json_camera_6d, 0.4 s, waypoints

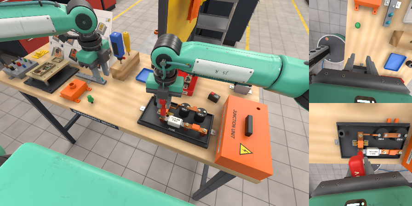R 32 5 540, 0 64 77, 98 15 -13, 21. L -197 -102 568, 0 64 77, 39 -71 59, 34. Base. Camera 542, 0 -64 -77
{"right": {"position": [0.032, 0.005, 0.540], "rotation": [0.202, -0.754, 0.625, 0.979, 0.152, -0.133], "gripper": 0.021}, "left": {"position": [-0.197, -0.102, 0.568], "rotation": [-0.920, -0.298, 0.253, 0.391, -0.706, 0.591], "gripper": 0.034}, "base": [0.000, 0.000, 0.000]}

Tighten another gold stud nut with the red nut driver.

{"right": {"position": [0.032, 0.005, 0.541], "rotation": [0.900, -0.336, 0.278, 0.436, 0.691, -0.576], "gripper": 0.000}, "left": {"position": [-0.197, -0.101, 0.568], "rotation": [-0.917, -0.305, 0.259, 0.400, -0.703, 0.589], "gripper": 0.034}, "base": [0.000, 0.000, 0.000]}
